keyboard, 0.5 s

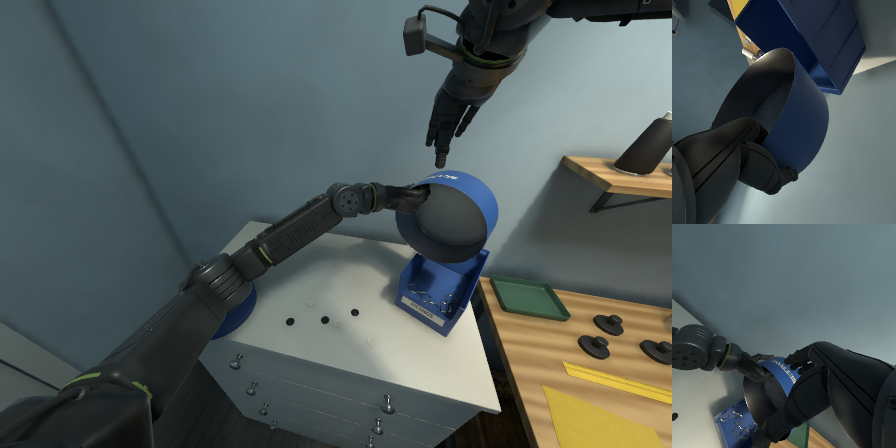R 156 113 347, 0 100 0, 23 0 97, 81, tips 13 -10 103, 18 89 104, 3 90 105, -11 90 102, -24 88 86. L 201 258 493, 63 -12 77, -77 -29 58, 0, tips 13 -29 104, 17 -39 104, 6 -40 102, -11 -45 102, -23 -49 91. Camera 542, 1 60 80, 100 -1 0

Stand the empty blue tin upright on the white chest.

L> a58 f12 w9 k18 j6 thumb 2 0 0 index -1 -1 1 little 0 -1 1
